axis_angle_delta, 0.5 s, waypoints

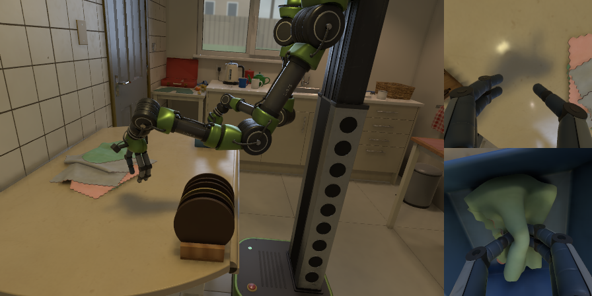R 411 -423 805, 0 0 -100, -100 5 0, 8, tips 0 -11 145, 12 14 146, -12 14 146. L 618 299 903, 0 0 -100, 77 -64 0, 50, tips 0 34 145, 12 -33 147, -12 -33 147. Base. Camera 305 1119 1342, 3 -93 -36, -100 -6 6

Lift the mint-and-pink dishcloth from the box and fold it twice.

right position: 0.0 0.0 1.5; rotation: 0.81 -0.14 -0.57 0.1; gripper: 0.0; thumb: 0.0 2.5 -1.4; index: 0.0 -2.0 -0.8; middle: 0.0 -2.1 -0.9
left position: 0.0 0.0 0.0; gripper: 5.0; thumb: 0.0 0.0 0.0; index: 0.0 0.0 0.0; middle: 0.0 -0.1 0.1
base: 0.0 0.0 0.0
